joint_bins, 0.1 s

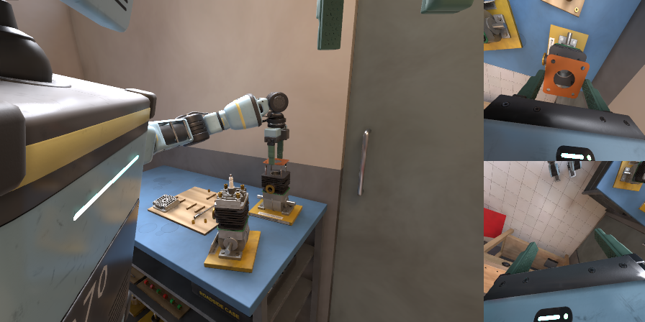R joints 144 19 -77 85 -53 115 -102, 358 -75 533, 0 0 -100, 0 100 0, 110. L joints 88 68 -55 73 78 -106 -36, 473 575 229, -1 0 -100, 61 80 0, 73. Torso joints 485. Base. Camera 236 -255 489, 12 95 -30, 99 -14 -4

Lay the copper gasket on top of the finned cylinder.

128 128 128 128 128 128 128 255 127 128 128 128 128 129 128 161 128 128 128 128
